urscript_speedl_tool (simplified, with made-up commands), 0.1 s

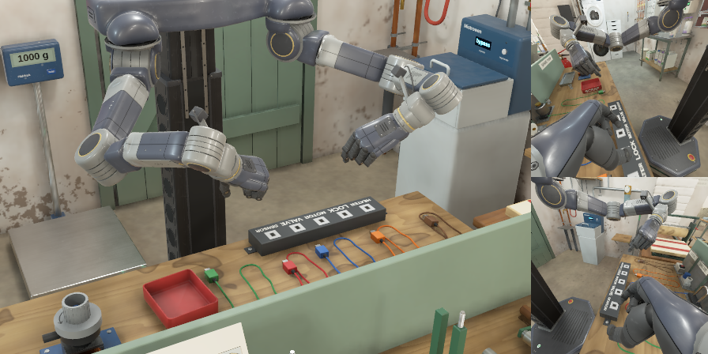R -54 710 1262, -21 85 48, 91 0 41, 24, tips 15 19 124, 15 74 125, 6 43 74, -10 40 66, -21 39 60. L 205 710 1415, -25 86 45, 88 0 48, 24, tips 15 -20 125, 15 -74 125, 6 -43 74, -10 -40 66, -21 -39 60. Base. Camera 900, 0 48 88, 100 0 0

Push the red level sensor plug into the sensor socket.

right: speedl(in_tool([0.000, 0.000, 0.000, 0.00, 0.00, 0.00]), a=5)
right: rq_move(190)
right: set_thumb([0.000, 0.000, 0.000])
right: set_index([0.000, 0.000, 0.000])
right: set_middle([0.000, 0.000, 0.000])
right: set_ring([0.000, 0.000, 0.000])
right: set_little([0.000, 0.000, 0.000])
left: speedl(in_tool([0.000, 0.000, 0.000, 0.00, 0.00, 0.00]), a=5)
left: rq_move(191)
left: set_thumb([0.000, 0.000, 0.000])
left: set_index([0.000, 0.000, 0.000])
left: set_middle([0.000, 0.000, 0.000])
left: set_ring([0.000, 0.000, 0.000])
left: set_little([0.000, 0.000, 0.000])
set_base([0.209, 0.118, -0.06])
